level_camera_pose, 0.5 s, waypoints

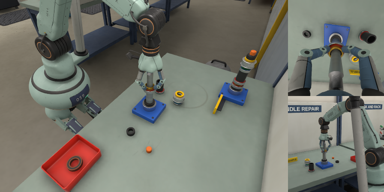R 22 440 536, 0 100 0, 83 0 56, 34, tips 0 -25 145, 22 13 145, -21 12 145. Base. Camera 597, 0 68 73, 100 0 0
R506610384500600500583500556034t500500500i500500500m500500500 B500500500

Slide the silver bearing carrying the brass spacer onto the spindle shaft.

R506608384500600500583500556045t500492500i508504501m492504500
